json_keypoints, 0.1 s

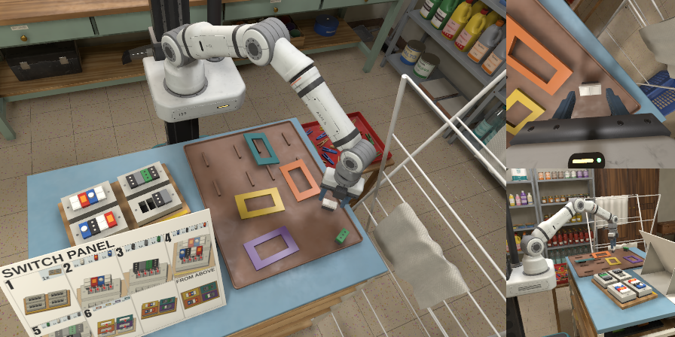R 681 304 910, 0 0 -100, 63 77 0, 58. Base. Camera 1052 -190 1779, -51 28 -81, 35 93 10
{"arm": {"points": [680.5, 304.0, 1030.3, 656.0, 273.7, 910.4, 705.1, 333.9, 910.3]}, "base": [0.0, 0.0, 0.000]}

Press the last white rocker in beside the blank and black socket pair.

{"arm": {"points": [680.7, 304.0, 1016.0, 656.5, 273.6, 896.0, 705.0, 334.2, 895.9]}, "base": [-0.2, 0.0, 0.000]}
